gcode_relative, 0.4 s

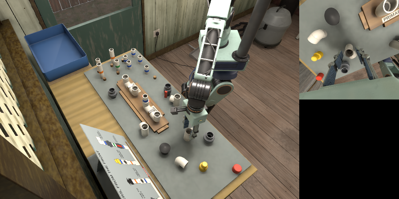R 208 525 88, 0 0 -100, 38 -93 0, 51. Base. Camera 362 1001 926, 3 -61 -79, -100 -3 -1

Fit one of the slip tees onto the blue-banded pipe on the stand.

G91 G1 X0.0 Y0.0 Z0.0 A0.0 B0.0 C0.0 S0.2
